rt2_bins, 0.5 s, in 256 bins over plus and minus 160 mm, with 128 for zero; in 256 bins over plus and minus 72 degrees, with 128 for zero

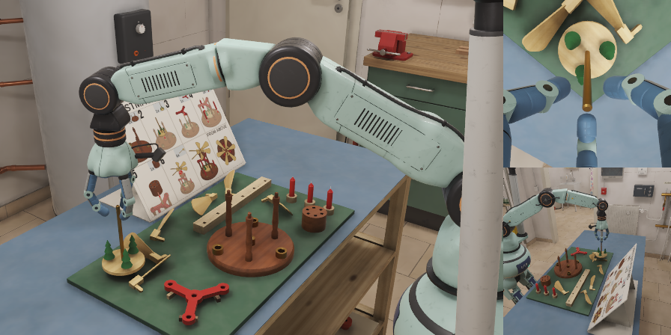R 599 252 167, 0 0 -100, -27 96 0, 33, tips 0 -24 146, 21 12 147, -21 12 147. Base. Camera -161 903 738, 50 -75 -44, -83 -56 2

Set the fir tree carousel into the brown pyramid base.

0 128 128 128 128 128 128 228 128 136 128 122 125 128 134 125 128 128 128 128
